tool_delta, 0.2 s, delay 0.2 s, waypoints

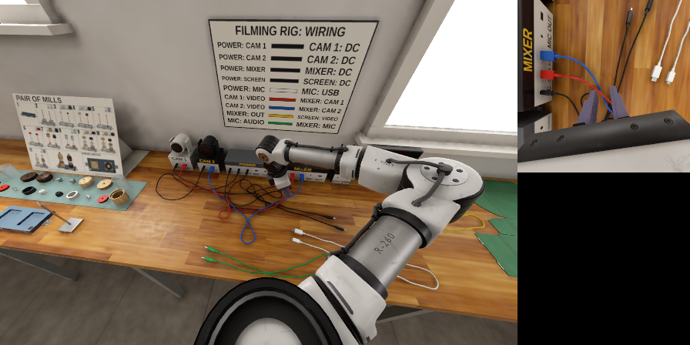R 109 521 431, 35 93 5, 15 0 -99, 23. Base. Camera 1460, 0 70 72, 100 0 0

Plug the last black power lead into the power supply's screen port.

R585550532490500527500 B500500500
